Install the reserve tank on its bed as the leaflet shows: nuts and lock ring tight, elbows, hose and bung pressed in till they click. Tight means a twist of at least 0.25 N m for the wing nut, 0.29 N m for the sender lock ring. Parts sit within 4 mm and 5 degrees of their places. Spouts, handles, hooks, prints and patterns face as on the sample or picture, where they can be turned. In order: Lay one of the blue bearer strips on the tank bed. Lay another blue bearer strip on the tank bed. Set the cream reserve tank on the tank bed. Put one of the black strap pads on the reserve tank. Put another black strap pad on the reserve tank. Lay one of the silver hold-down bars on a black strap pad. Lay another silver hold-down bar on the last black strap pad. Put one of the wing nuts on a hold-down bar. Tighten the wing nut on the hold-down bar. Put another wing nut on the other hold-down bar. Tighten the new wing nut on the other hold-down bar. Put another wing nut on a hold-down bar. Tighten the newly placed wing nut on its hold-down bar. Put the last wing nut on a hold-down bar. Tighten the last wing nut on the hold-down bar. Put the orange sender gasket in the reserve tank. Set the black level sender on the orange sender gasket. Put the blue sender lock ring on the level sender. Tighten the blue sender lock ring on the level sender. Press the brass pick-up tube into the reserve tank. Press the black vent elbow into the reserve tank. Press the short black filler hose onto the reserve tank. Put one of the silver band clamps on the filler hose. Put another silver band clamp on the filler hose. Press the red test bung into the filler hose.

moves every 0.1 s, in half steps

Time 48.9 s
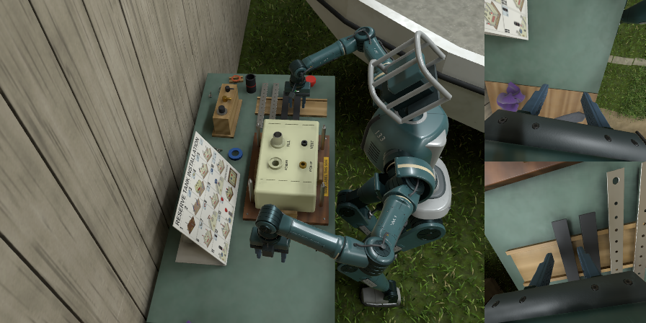C551 R536885641499600500401499513046e606813659 L500827420500600500598499478064e569794402

hold
hold
hold
L497502503
hold
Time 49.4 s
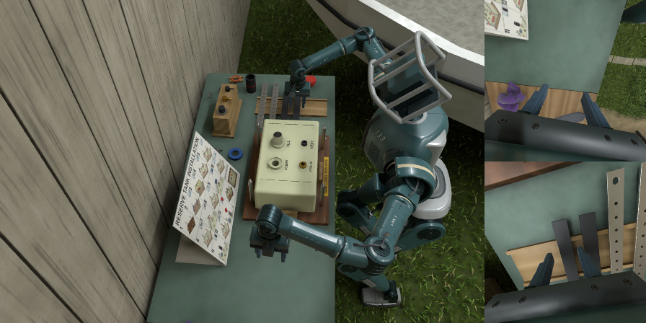C551 R536885641499600500401499513046e606813659 L500827420500600499598500478064e569794403

hold
L498500501
hold
hold
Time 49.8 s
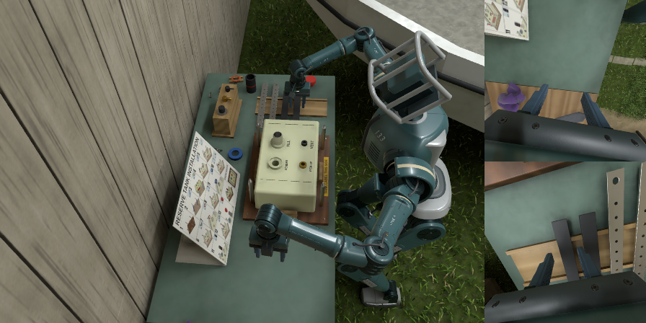C551 R536885641499600500401499513046e606813659 L499827421500600499598499478064e569794403

R498508501e500514500 Le495508504
R497518500
R497526500
R497530500
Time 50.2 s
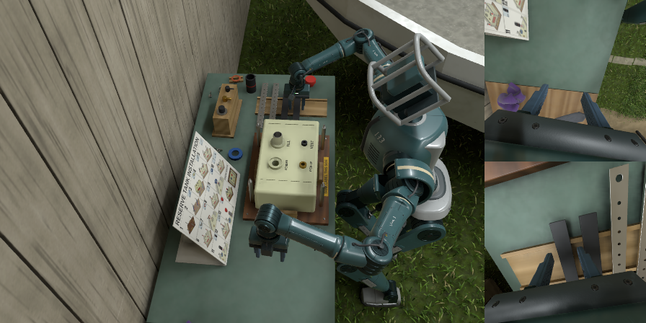C551 R535889641499600500401499513046e606815659 L499827421500600499598499478064e568795403

R500526500
R500516500
hold
hold
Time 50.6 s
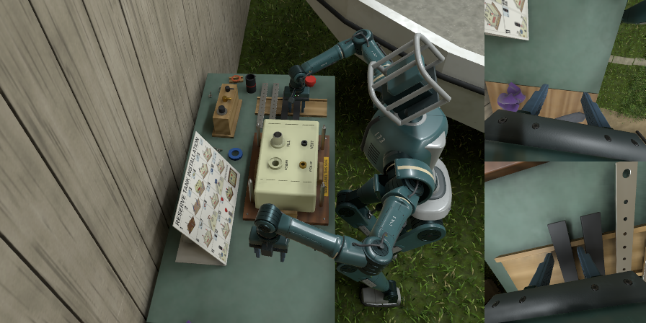C551 R535892641500600500401500513046e605816659 L499827421500600499598499478064e568795403

R500500500500500500460
R500500500500500500460
R500500500500500500460
R500500500500500500467
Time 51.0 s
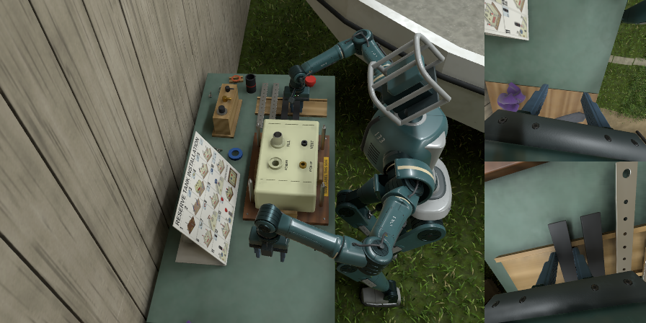C551 R535892641500600500401500513029e605816659 L499828421500600499598499478064e568795403

hold
hold
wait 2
R500488497
R501476492500498500500
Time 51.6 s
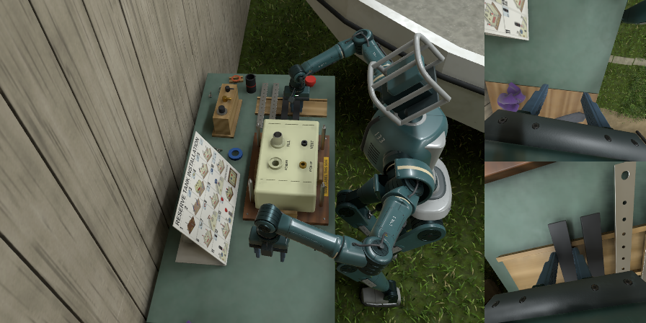C551 R535891640499600500401499513029e605816659 L499827421500600499598499478064e568795403

R498456481500494500500
R497438471500490500500
R496420460502486499500
R495412453502484499500
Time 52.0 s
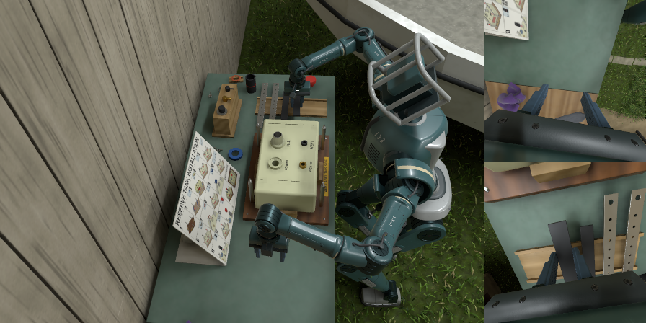C551 R534876633500600501400499504029e605814659 L499827421500600499598499478064e568795403

R494410448500482500500
R495410450500482500500
R496412447499482498500
R494420441499480498500e467474491
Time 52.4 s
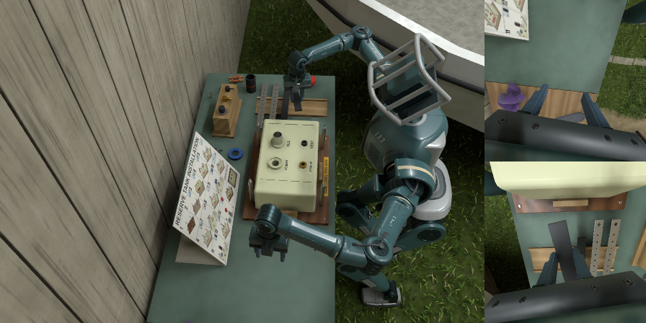C551 R534857622500600500400500491029e600810658 L499827421500600499598499478064e568795403

R493434431500476500500e459474487
R494448423500472500500e448478480
R492464411500468500500e443480477
R491476402500466500500
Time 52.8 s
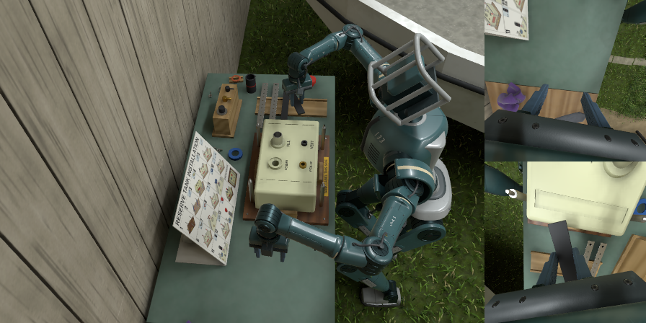C551 R532847604499600501405500470029e590805654 L499827421500600499598499478064e568795403

R491480397499466498500
R491482397497464500500
R491482397498464501500
R491484397500464500500e429482444
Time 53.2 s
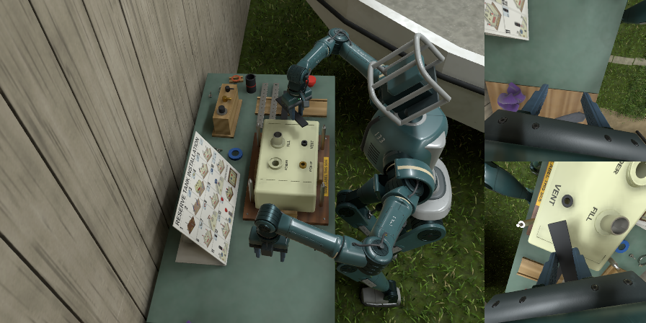C551 R530844585499600501414500448029e574802644 L499827421500600499598499478064e568795403

R491484397500464500500e431480437
R491486397498466501500e437482435
R491490397498466501500e439486428
R491492397500464500500e443488423
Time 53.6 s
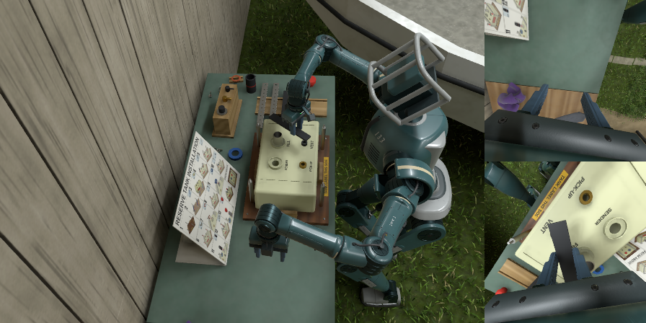C551 R528841560499600501433500426029e560798630 L499827421500600499598499478064e568795403

R491498397500464500500e447494419
R491502397498464501500e453496417
R491512399498464501500e459500415
R492520401500466500500
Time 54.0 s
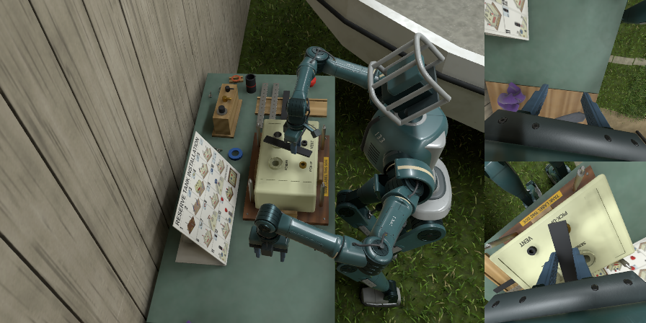C551 R526842538499600501456500410029e549797611 L499828421500600499598499478064e568795403

R492530404500466500500
R493536405498468501500
R493536415498470501500
R493532428498476501500
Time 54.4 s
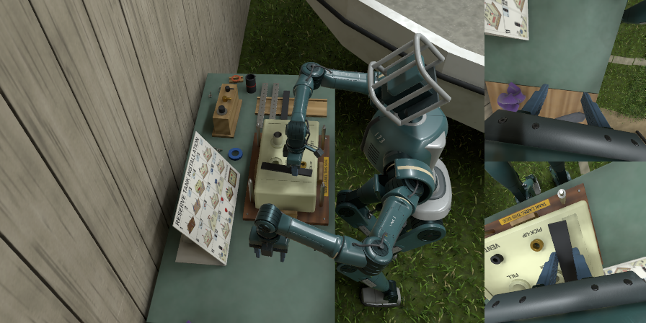C551 R525849519499600501478500403029e544800593 L499827421500600499598499478064e568795403

R495526450500482500500
R497518471500490500500
R500508487
R499502496498498501500
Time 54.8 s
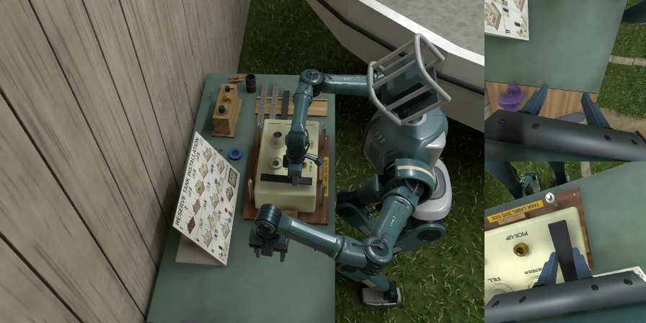C551 R524853513499600500484500401029e543802585 L499827421500600499598499478064e568795403

hold
R500498500500500500500
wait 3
R498504501
R498510501500498500500
